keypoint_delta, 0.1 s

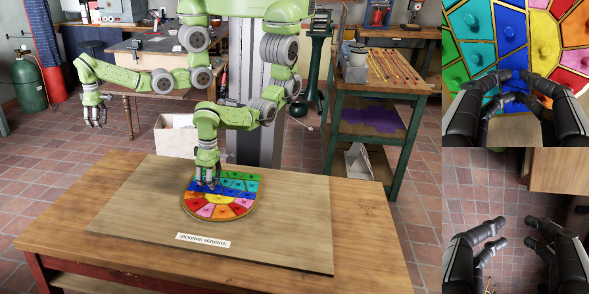R -534 609 1306, 0 100 0, -14 0 -99, 26, tips 18 -21 146, 18 21 147, -18 21 146, -18 -21 146. L -47 670 937, 0 100 0, -37 0 -93, 7, tips 18 12 146, 18 -11 147, -18 -6 144, -18 6 144. Base. Camera 716, -1 49 87, 100 1 0

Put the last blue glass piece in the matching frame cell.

R500500500501500504500500495t500499500i500501500m500499500r500500500 L500505500502500507497500493t500487494i500520491m500512494r500487494 B500500500
